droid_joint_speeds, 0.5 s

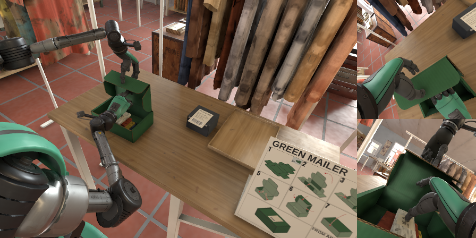R joints 35 12 -65 86 -53 -49 95, 574 80 101, 74 22 -64, 65 3 76, 96, tips 16 -5 124, 23 105 125, 6 107 125, -10 40 66, -21 39 60. L joints 85 19 -70 65 60 -87 44, 613 79 218, -29 -1 -96, -96 -4 29, 53, tips 15 -11 124, 23 -79 125, 6 -79 125, -10 -40 66, -21 -39 59. Torso joints 292. Base. Camera 24 -500 714, 66 35 -66, 52 -85 7

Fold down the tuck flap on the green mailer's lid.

[0.00, 0.00, 0.00, 0.00, 0.00, 0.00, 0.00, 0.00, 0.000, 0.000, 0.000, 0.000, 0.000, 0.000, 0.002, -0.002, 0.001, 0.000, 0.000, 0.000, 0.000, 0.000, 0.000, -0.07, 0.24, -0.11, 0.51, -0.26, 0.23, 0.31, 0.60, 0.001, -0.016, -0.002, 0.000, 0.011, 0.000, 0.000, 0.010, -0.002, 0.000, 0.000, -0.003, 0.000, 0.000, -0.002, -0.001, 0.000, 0.000, 0.000]
